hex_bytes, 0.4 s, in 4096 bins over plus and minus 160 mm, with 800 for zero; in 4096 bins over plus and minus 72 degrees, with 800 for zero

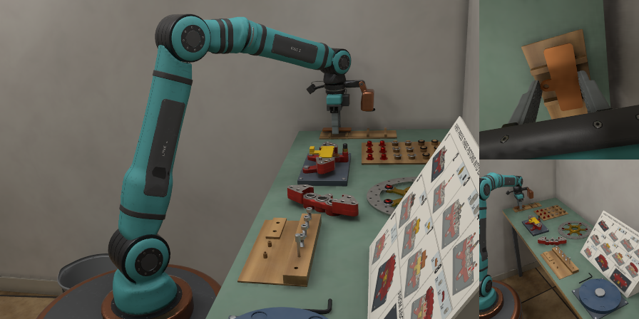R 286 475 1636, 0 100 0, 28 0 96, 51. Camera 505, -3 32 95, 100 9 0

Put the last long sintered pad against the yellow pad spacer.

7E5691699806804723A01
